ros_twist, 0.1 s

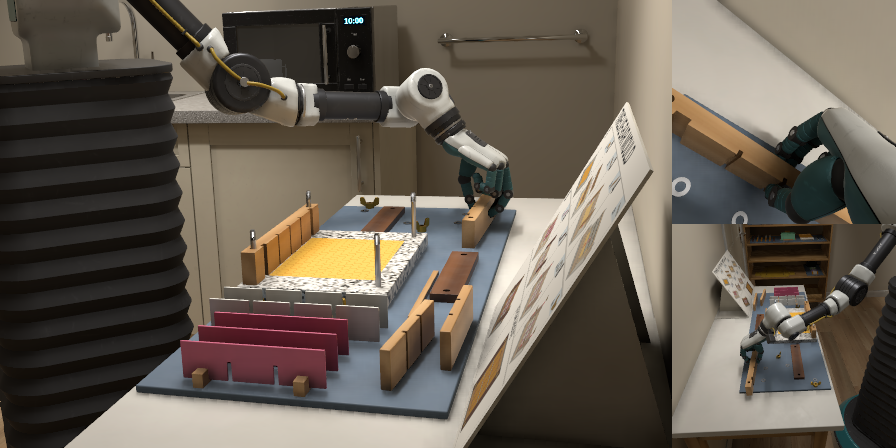R 593 -395 41, -1 0 -100, 73 -69 0, 15, tips 15 29 124, 23 59 125, 6 59 125, -10 40 64, -21 39 57. Base. Camera -229 -1624 387, 39 89 -24, 91 -41 -4

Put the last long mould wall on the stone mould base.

twist: {linear: {x: 0.001, y: -0.001, z: 0.091}, angular: {x: 0.00, y: 0.00, z: 0.00}}
gripper: {position: 0.000}
thumb: {thumb_x: 0.000, thumb_y: 0.000, thumb_z: 0.000}
index: {index_x: -0.005, index_y: -0.016, index_z: 0.004}
middle: {middle_x: 0.000, middle_y: 0.000, middle_z: 0.000}
ring: {ring_x: 0.000, ring_y: 0.000, ring_z: 0.000}
little: {little_x: 0.000, little_y: 0.000, little_z: 0.000}
cmd_vel: {linear: {x: 0.000, y: 0.000}, angular: {z: 0.00}}
